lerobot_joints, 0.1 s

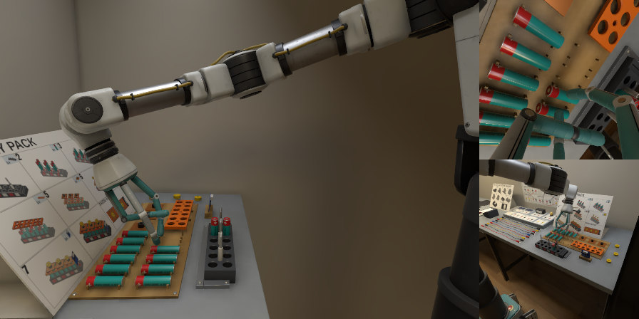R joints 67 29 -86 63 90 -98 -147, 549 -249 47, -46 -1 -89, -89 -1 46, 49, tips 0 53 154, 18 9 200, -18 10 200. Torso joints 518. Base. Camera 405 304 351, -8 -98 -21, -100 7 5
{"j1.pos": 67.4, "j2.pos": 28.8, "j3.pos": -85.7, "j4.pos": 62.7, "j5.pos": 89.8, "j6.pos": -97.8, "j7.pos": -146.6, "grip.pos": 28, "thumb_x.pos": 0.0, "thumb_y.pos": 53.2, "thumb_z.pos": 154.1, "index_x.pos": 17.6, "index_y.pos": 9.3, "index_z.pos": 200.1, "middle_x.pos": -17.5, "middle_y.pos": 9.8, "middle_z.pos": 200.1, "t1.pos": 518.4, "forward.pos": 0.0, "left.pos": 0.0, "turn_left.pos": 0.0}

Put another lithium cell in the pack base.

{"j1.pos": 66.6, "j2.pos": 28.2, "j3.pos": -85.9, "j4.pos": 61.4, "j5.pos": 89.3, "j6.pos": -96.9, "j7.pos": -147.3, "grip.pos": 28, "thumb_x.pos": 0.0, "thumb_y.pos": 53.2, "thumb_z.pos": 153.9, "index_x.pos": 18.2, "index_y.pos": 9.6, "index_z.pos": 200.2, "middle_x.pos": -18.3, "middle_y.pos": 9.2, "middle_z.pos": 200.8, "t1.pos": 518.4, "forward.pos": -0.1, "left.pos": 0.0, "turn_left.pos": 0.0}
